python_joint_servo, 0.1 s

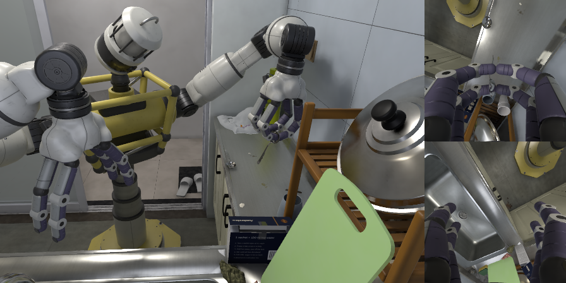R joints 118 42 -77 99 -66 115 128, 614 -308 192, 0 0 -100, -45 90 0, 202, tips 29 -117 235, 29 116 235, -29 116 235, -29 -116 235. L joints 146 35 -122 86 136 -97 -60, 665 318 215, -7 -7 -99, 19 98 -9, 0, tips 29 13 210, 29 -10 210, -29 -13 211, -29 13 211. Torso joints 327. Camera 1271 -437 678, -69 55 -46, 61 79 3
right.servo_j([2.054, 0.734, -1.337, 1.720, -1.150, 2.011, 2.228])
right.gripper.move(0.202)
right.move_thumb(0.029, -0.117, 0.235)
right.move_index(0.029, 0.116, 0.235)
right.move_middle(-0.029, 0.116, 0.235)
right.move_ring(-0.029, -0.116, 0.235)
left.servo_j([2.544, 0.617, -2.125, 1.495, 2.371, -1.692, -1.043])
left.gripper.move(0.000)
left.move_thumb(0.029, 0.013, 0.210)
left.move_index(0.029, -0.010, 0.210)
left.move_middle(-0.029, -0.013, 0.211)
left.move_ring(-0.029, 0.013, 0.211)
torso.move(0.327)

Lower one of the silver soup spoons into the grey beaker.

left.servo_j([2.552, 0.638, -2.108, 1.516, 2.352, -1.624, -0.898])
left.move_thumb(0.029, 0.011, 0.209)
left.move_index(0.029, -0.008, 0.209)
left.move_middle(-0.029, -0.009, 0.209)
left.move_ring(-0.029, 0.010, 0.209)
